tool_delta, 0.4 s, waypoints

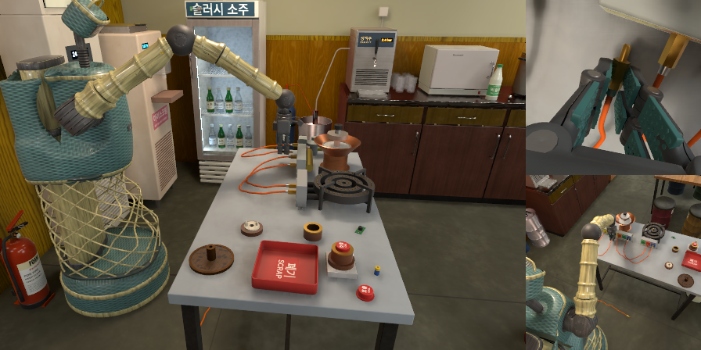R 95 585 1518, 0 100 0, -12 0 -99, 15. Camera 1448, 0 43 90, 100 0 0

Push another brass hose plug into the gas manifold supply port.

R504499505500501500485
